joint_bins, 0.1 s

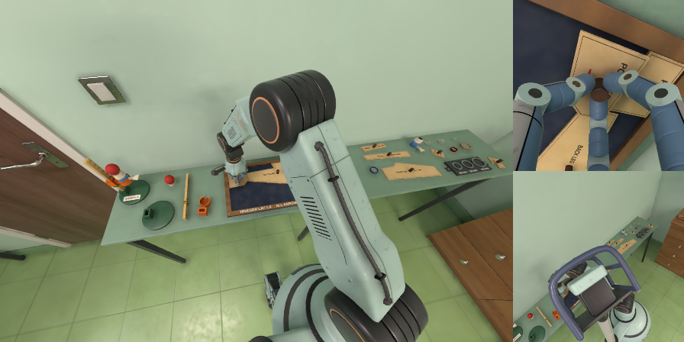R joints -23 41 96 -4 37 34, 476 211 45, 0 0 -100, 99 -15 0, 11, tips 0 -12 147, 12 7 147, -12 7 147. Torso joints 292. Base. Camera 42 198 713, 57 -10 -82, -17 -98 0

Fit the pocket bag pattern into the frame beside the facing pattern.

128 129 128 128 127 128 0 128 128 128 128 128 128 128 128 128 128 128 128 128
